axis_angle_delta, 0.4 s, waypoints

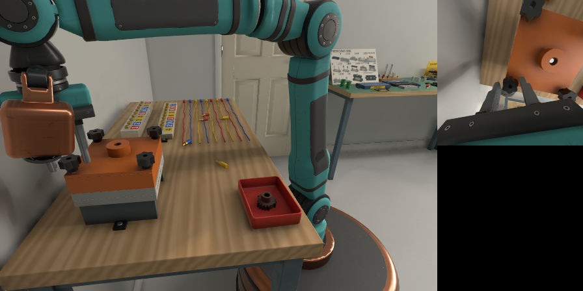R 584 420 146, 0 0 -100, -74 -67 0, 40. Camera 273 731 349, 14 -88 -45, -99 -15 -1

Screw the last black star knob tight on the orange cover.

position: 0.0 0.0 0.0; rotation: 0.00 0.00 1.00 63.1
